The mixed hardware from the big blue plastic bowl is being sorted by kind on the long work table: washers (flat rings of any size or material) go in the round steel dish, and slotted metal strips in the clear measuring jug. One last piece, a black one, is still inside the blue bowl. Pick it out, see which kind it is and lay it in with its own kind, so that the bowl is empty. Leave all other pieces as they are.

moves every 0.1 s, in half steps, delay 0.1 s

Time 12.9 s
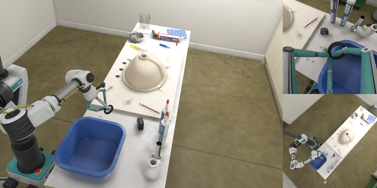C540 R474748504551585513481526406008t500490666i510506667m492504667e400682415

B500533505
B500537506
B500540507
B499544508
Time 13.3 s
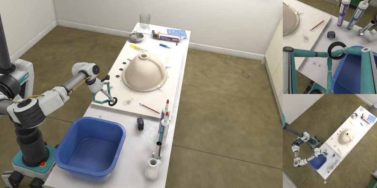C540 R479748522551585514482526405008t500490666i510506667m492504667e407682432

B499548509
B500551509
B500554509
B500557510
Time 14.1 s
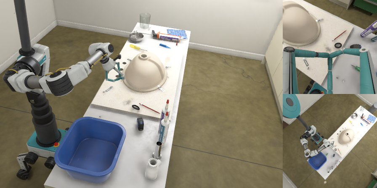C540 R491748579550585517488526404001t500492666i506503666m495503666e424682484

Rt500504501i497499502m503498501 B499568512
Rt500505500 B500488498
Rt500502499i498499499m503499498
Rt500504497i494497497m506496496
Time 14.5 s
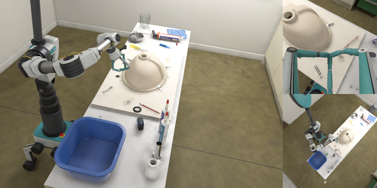C540 R496750601549586513487521403000t500494668i505503668m495503669e426682498

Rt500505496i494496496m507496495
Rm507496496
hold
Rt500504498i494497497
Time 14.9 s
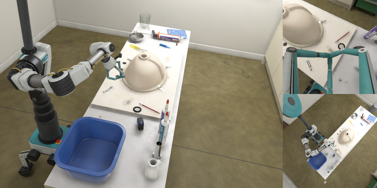C540 R491748577550584520489529405000t500495667i505502668m495503668e424683483

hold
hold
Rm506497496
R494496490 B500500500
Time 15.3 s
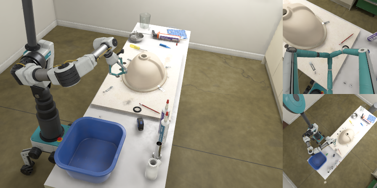C540 R493748586550585517489526404000t500495667i505502668m495503668e426682490

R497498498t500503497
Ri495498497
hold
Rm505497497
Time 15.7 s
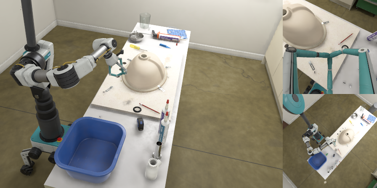C540 R492748585550585518489526404000t500494667i505502667m495502668e426683489

R500500500
R507510492497498505500t500498499i500501499m500500498
R516522484495496509500t500489500i509506500m491505499
R528538472491494515500t500484501i515509501m485509500
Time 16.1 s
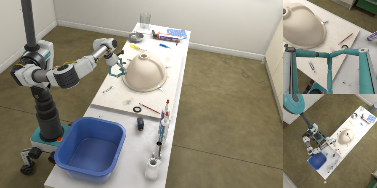C540 R493750584548586517489525404005t500490666i507504667m493504667e427684490

R538552464487492518500t500487501m486508501
R549564452484490523500
R555576447482490526500t500499500m498501500
R558584441483488529500
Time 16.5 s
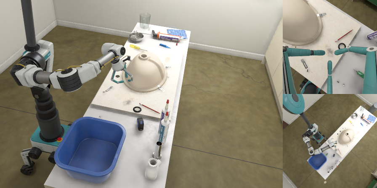C540 R499759578537592512491517402033t500477667i520511668m479512668e429688490

R556590445482488531500m501500500
R549592452484490530500
R539590465488494528500
R529584475490496524500
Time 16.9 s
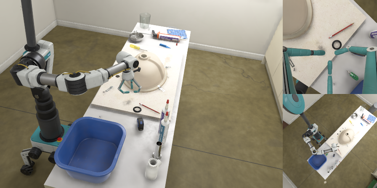C540 R508775568519598505496506400033t500477667i520512668m480512668e435698496

R519576483493498524500
R512566491495498520500
R508556495495500516500
R505544499497500512500
